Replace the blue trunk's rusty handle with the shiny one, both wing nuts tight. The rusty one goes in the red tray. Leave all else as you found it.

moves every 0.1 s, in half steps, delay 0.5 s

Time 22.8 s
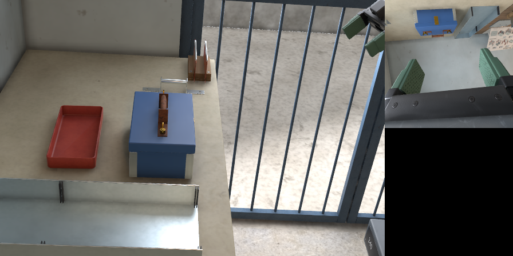C533 R606626557426564479529502404094e665620490

hold
B503500499
B512500498
B523500495
B534500492
B544500489
B553499488
B560499487
B564499487
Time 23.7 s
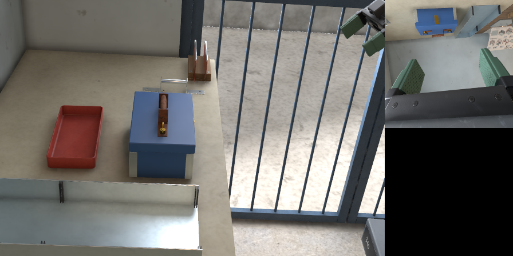C533 R604626557426564479529502404094e663620491

B566499487
B566499485
B564499486
B560499487
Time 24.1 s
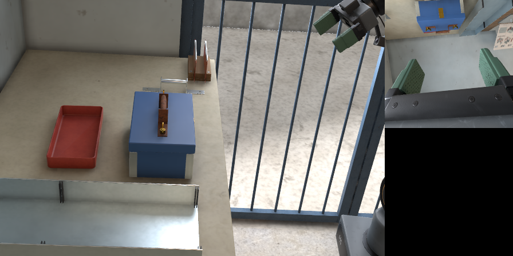C533 R585626561426564482525502403094e645620492

B554499489
B546500491
B536500494
B525500495
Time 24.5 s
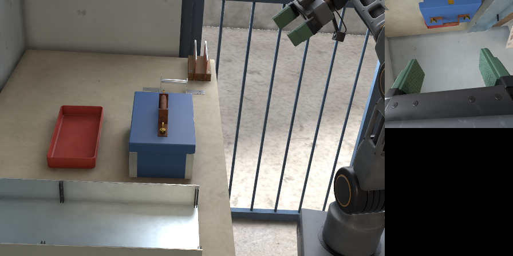C533 R560626567425564485522502402094e617620496

B514500496
hold
hold
hold
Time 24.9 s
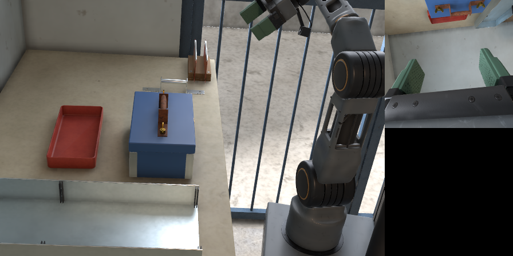C533 R540626572425565487519502402094e593620500

hold
R493508501504492496460
R483520505510482490460
R469536511519468482460
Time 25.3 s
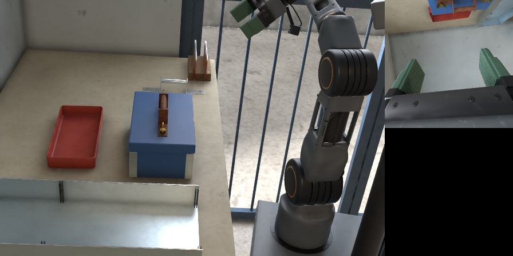C533 R536626574425564488518502402094e586620501

R455552514529454475500
R438566513537438469500
R426572511540426466460
R419572506541418465464
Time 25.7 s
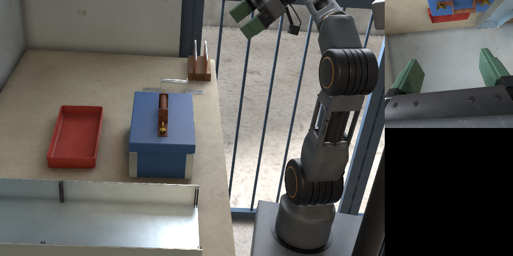C533 R535627574426566486522504402094e586620502

R417568501541416468500
R415564493540416472500
R415560488537418472500
R424548485533426476500
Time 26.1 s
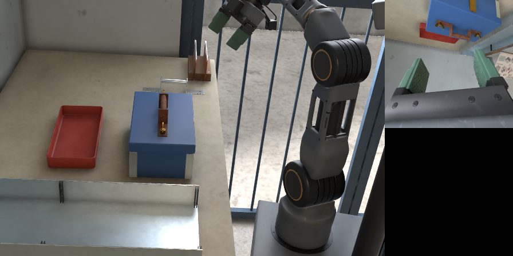C533 R524639577448583479559516421072e585619511

R432538485526438480500
R453526487516458487500
R470516490510474493500
R487506496506488497500
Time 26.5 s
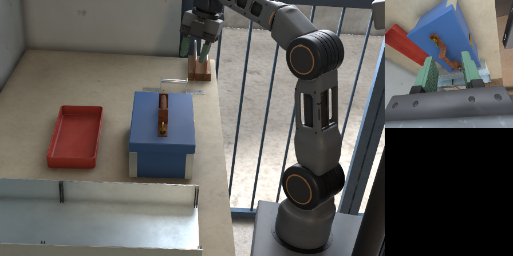C533 R506653576483597485596514476041e574621524

hold
hold
hold
R499510499
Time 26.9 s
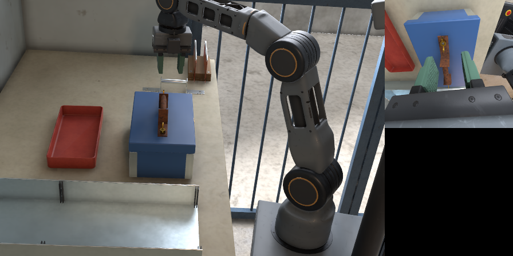C533 R493661573499600498598501518041e563624527

R496522496
R492536494
R492546494
R494550497
R499546499
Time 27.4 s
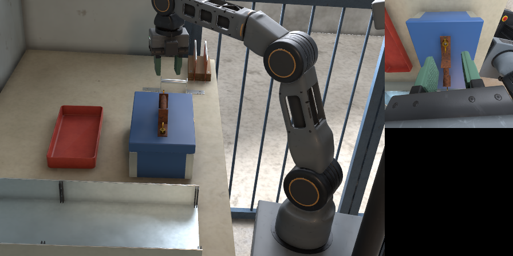C533 R492661573500600500598500521041e561625527

R500542500
R500538500500498500460
R500530500
R500518500
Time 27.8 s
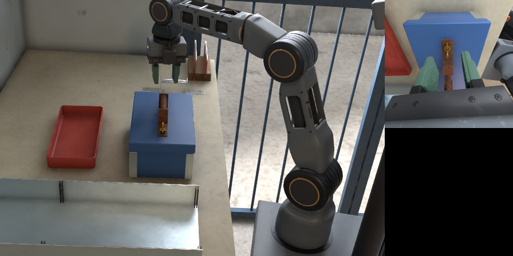C533 R491668572500600500598500521041e561624526

R500508500
hold
hold
hold
